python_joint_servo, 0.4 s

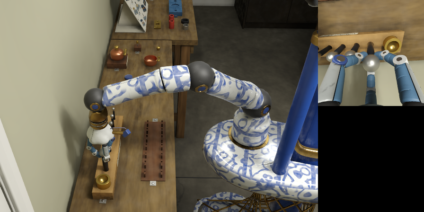R joints -46 48 -29 64 22 73 -51, 558 300 121, 0 -1 -100, 34 94 -1, 14, tips 0 -17 145, 14 8 145, -10 6 144. Torso joints 534. Base. Camera 149 1090 1060, 19 -75 -63, -97 -26 1
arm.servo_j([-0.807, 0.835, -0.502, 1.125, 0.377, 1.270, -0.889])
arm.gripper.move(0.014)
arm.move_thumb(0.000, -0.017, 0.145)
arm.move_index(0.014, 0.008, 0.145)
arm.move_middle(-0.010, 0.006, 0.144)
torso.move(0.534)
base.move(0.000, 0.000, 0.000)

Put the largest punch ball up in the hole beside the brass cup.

arm.servo_j([-0.807, 0.836, -0.500, 1.132, 0.377, 1.261, -0.889])
arm.gripper.move(0.000)
arm.move_thumb(0.000, -0.011, 0.143)
arm.move_index(0.006, 0.001, 0.141)
arm.move_middle(-0.004, 0.002, 0.141)
